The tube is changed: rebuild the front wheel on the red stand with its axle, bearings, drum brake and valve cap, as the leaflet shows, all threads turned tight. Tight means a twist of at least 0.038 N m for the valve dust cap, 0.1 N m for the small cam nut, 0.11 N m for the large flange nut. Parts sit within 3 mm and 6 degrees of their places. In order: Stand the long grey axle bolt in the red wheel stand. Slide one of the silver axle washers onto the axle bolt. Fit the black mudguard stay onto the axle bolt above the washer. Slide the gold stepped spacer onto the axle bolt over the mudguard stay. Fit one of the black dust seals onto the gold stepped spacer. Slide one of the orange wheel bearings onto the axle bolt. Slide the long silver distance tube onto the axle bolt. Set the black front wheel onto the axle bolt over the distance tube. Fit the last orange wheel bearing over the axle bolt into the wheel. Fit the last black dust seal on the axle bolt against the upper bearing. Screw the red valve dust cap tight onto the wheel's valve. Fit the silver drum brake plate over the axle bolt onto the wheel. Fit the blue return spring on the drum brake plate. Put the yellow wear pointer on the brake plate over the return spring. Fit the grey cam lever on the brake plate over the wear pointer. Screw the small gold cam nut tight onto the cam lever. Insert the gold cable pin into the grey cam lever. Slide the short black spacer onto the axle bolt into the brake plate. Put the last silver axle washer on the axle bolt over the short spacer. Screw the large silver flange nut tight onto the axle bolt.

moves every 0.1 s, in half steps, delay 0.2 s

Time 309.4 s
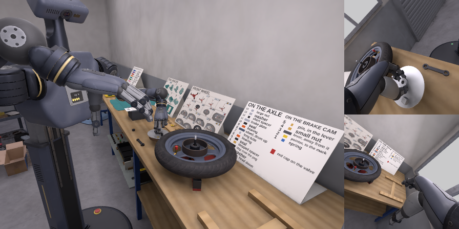C520 R474538346525597507593474527096t515489624i521603625m504605626r487605622l472603603e374526299 L484604493500600500501500600019t516469624i525435625m506435625r490459557l479459552e421572557

L522394472500506502500
L530414464i497514495r500498499
L536438458500504500500
L540452456e576428504
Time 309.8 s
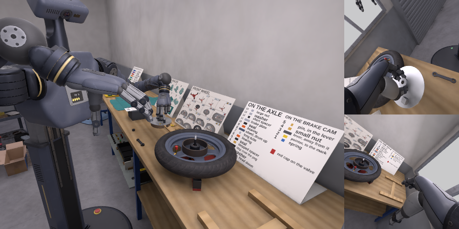C520 R474538346525597507593474527096t515489624i521603625m504605626r487605622l472603603e374526299 L490584486499600501505499600019t516469624i524435625m506435625r490458556l478459551e437562560

L542470456498502500500e566460490
L542486454e564520460
L542492450498502500500e564560438
L548492444498504498500e566550432
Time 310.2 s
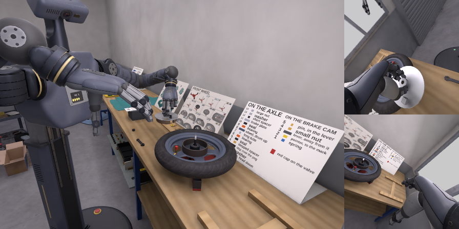C520 R474538346525597507593474527096t515489624i521603625m504605626r487605622l472603603e374526299 L497579477499600500506500600019t516469624i524435625m505435625r490457556l478459551e453555556

L562494428500504498500e578532422
L572496416500504500500
L576496408
L576496410500502498500
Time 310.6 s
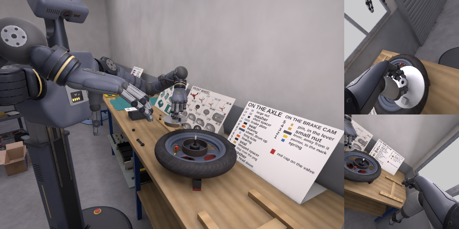C520 R474538346525597507593474528096t515489624i521603625m504605626r487605622l472603603e374526299 L511578463499600500509500600019t516469624i524435625m505435625r490457556l478459551e470564539

L568496420
L556496434498502498500
L540498454
L526498470
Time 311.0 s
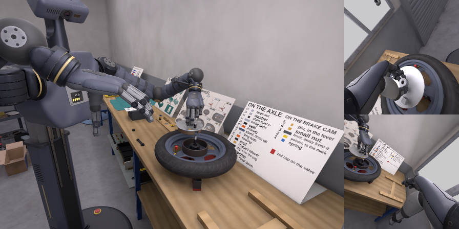C520 R474538346525597507593474527096t515489624i521603625m504605626r487605622l472603603e374526299 L526578445498600501511500599019t516469624i524435625m505435625r490457556l478459551e483564519

L512496488t500472489
L504496498500500498500
hold
L498498500
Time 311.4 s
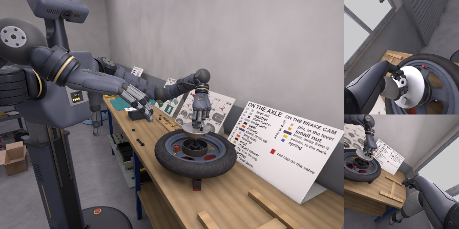C520 R474538346525597507593474527096t515489624i521603625m504605626r487605622l472603603e374526299 L529578441499600500511500599019t515469624i524435625m506435625r490457556l478459551e486563514

hold
hold
L500500500
L498504500498504498500
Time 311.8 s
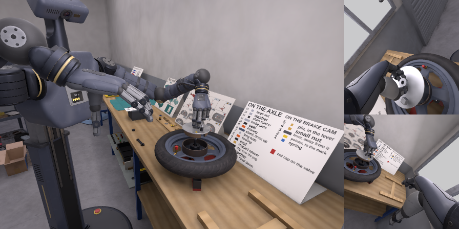C520 R474538346525597507593474527096t515489624i521603625m504605626r487605622l472603603e374526299 L529578441499600500511500599019t514469624i524436625m506435625r490457556l478459551e486564514

L498508500
L500508502500502500500
L500508502
L498508500
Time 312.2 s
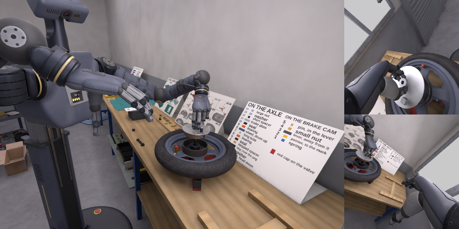C520 R474538346525597507593474527096t515489624i521603625m504605626r487605622l472603603e374526299 L529580441500600500513500599019t514469624i524436625m506435625r490457556l478459551e485564514

L498510498
L498512500
L500520500
L500532500
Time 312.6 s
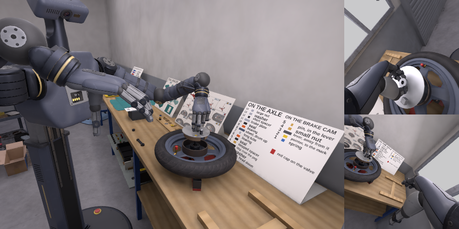C520 R474538346525597507593474527096t515489624i521603625m504605626r487605622l472603603e374526299 L529583441500600500513500599019t514469624i524436625m506435625r490457556l478459551e484566514

L498542500
L498542500
L500536500
L500526500
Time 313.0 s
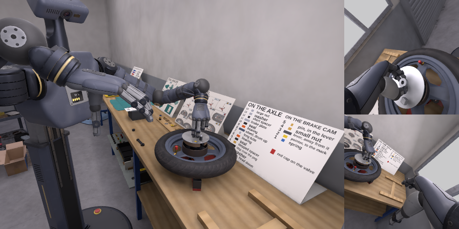C520 R474538346525597507593474527096t515489624i521603625m504605626r487605622l472603603e374526299 L529593441500600500513500599019t514469624i524436625m506435625r490457556l478459551e482569515

L498516500
L498510500
L500506500
hold
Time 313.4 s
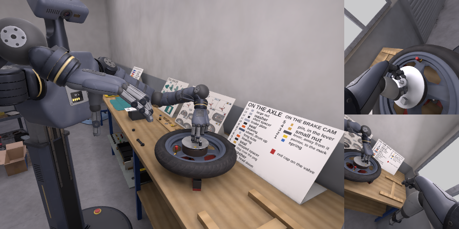C520 R474538346525597507593474527096t515489624i521603625m504605626r487605622l472603603e374526299 L529597441500600500513500599019t514469624i524436625m506435625r490457556l478459551e481571515

hold
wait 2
Lt503472488
L498494500
hold
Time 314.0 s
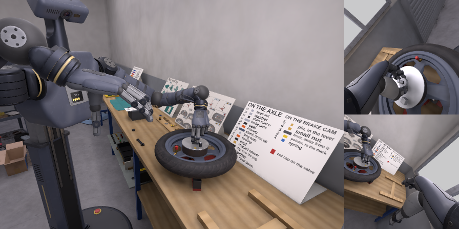C520 R474538346525597507593474527096t515489624i521603625m504605626r487605622l472603603e374526299 L529597441500600500513500599019t514469624i524436625m506435625r490457556l478459551e481571515

hold
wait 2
L498500500t501482494i498509497m500510496
Lt500497500i500501500m500502500
Lt500501500i500499500m500499500
